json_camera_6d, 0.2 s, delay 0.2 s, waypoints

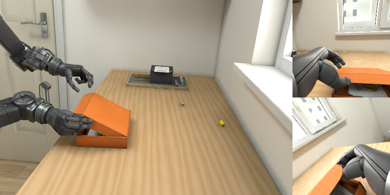R -176 73 809, 90 19 40, 34 29 -90, 0, tips 14 35 103, 20 47 105, 6 47 106, -9 36 47, -18 35 42. L -220 -38 946, 48 84 -26, -87 42 -27, 32, tips 13 -17 105, 20 -62 105, 5 -62 105, -9 -34 55, -19 -34 49. Base. Camera 443, 5 -94 -35
{"right": {"position": [-0.176, 0.073, 0.809], "rotation": [0.281, -0.939, -0.197, 0.336, 0.289, -0.896], "gripper": 0.000, "thumb": [0.014, 0.035, 0.103], "index": [0.020, 0.047, 0.105], "middle": [0.006, 0.047, 0.106], "ring": [-0.009, 0.036, 0.047], "little": [-0.018, 0.035, 0.042]}, "left": {"position": [-0.220, -0.038, 0.946], "rotation": [0.120, -0.355, -0.927, -0.868, 0.417, -0.271], "gripper": 0.032, "thumb": [0.013, -0.017, 0.105], "index": [0.020, -0.062, 0.105], "middle": [0.005, -0.062, 0.105], "ring": [-0.009, -0.034, 0.055], "little": [-0.019, -0.034, 0.049]}, "base": [0.000, 0.000, 0.000]}

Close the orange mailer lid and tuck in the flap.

{"right": {"position": [-0.176, 0.074, 0.810], "rotation": [0.295, -0.935, -0.198, 0.340, 0.296, -0.893], "gripper": 0.000, "thumb": [0.015, 0.045, 0.099], "index": [0.019, 0.042, 0.104], "middle": [0.005, 0.042, 0.104], "ring": [-0.009, 0.036, 0.047], "little": [-0.018, 0.034, 0.043]}, "left": {"position": [-0.210, -0.013, 0.906], "rotation": [-0.090, -0.133, -0.987, -0.965, 0.258, 0.053], "gripper": 0.031, "thumb": [0.013, -0.018, 0.105], "index": [0.020, -0.062, 0.105], "middle": [0.005, -0.062, 0.105], "ring": [-0.009, -0.034, 0.055], "little": [-0.018, -0.034, 0.049]}, "base": [0.000, -0.001, 0.000]}
